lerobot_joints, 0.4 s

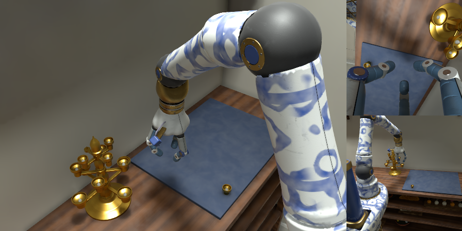R joints 4 18 -15 110 8 48 -9, 475 -122 217, 8 0 -100, 97 -24 8, 37, tips 0 -27 146, 23 13 147, -23 13 147. Torso joints 585. Base. Camera 59 346 802, 52 -61 -60, -77 -63 -3
{"j1.pos": 4.4, "j2.pos": 17.8, "j3.pos": -14.8, "j4.pos": 110.3, "j5.pos": 7.6, "j6.pos": 48.3, "j7.pos": -9.3, "grip.pos": 26, "thumb_x.pos": 0.0, "thumb_y.pos": -26.6, "thumb_z.pos": 146.4, "index_x.pos": 23.1, "index_y.pos": 13.2, "index_z.pos": 146.8, "middle_x.pos": -23.3, "middle_y.pos": 13.3, "middle_z.pos": 147.0, "t1.pos": 585.1, "forward.pos": 0.0, "left.pos": 0.0, "turn_left.pos": 0.0}

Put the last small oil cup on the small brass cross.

{"j1.pos": 14.7, "j2.pos": 18.4, "j3.pos": -19.8, "j4.pos": 123.1, "j5.pos": 16.0, "j6.pos": 35.0, "j7.pos": -8.9, "grip.pos": 26, "thumb_x.pos": 0.0, "thumb_y.pos": -26.6, "thumb_z.pos": 146.4, "index_x.pos": 23.2, "index_y.pos": 13.2, "index_z.pos": 146.7, "middle_x.pos": -23.4, "middle_y.pos": 13.3, "middle_z.pos": 146.9, "t1.pos": 585.0, "forward.pos": 0.1, "left.pos": 0.3, "turn_left.pos": 0.0}
